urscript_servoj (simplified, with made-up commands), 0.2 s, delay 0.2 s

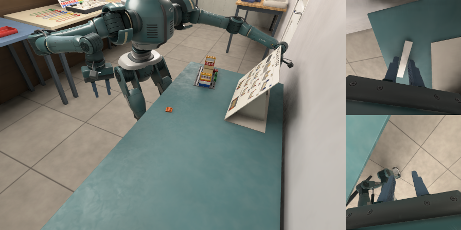R joints 121 106 -111 130 -90 102 42, 269 -423 151, 0 0 -100, -28 -96 0, 38. L joints 79 47 -92 36 -86 78 -12, 554 523 21, 0 0 -100, 0 -100 0, 23. Torso joints 320. Base. Camera 955 -654 632, -55 51 -66, 65 76 5
right: servoj([2.1144, 1.8518, -1.9331, 2.2741, -1.5769, 1.7859, 0.7302])
right: rq_move(166)
left: servoj([1.3791, 0.8265, -1.6138, 0.6276, -1.4985, 1.3568, -0.2015])
left: rq_move(201)
set_torso([0.320])
set_base([0.000, 0.000, 0.0000])

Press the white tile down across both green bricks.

left: servoj([1.3751, 0.8255, -1.6158, 0.6274, -1.5012, 1.3520, -0.2001])
left: rq_move(236)
set_base([0.000, 0.000, -0.0003])
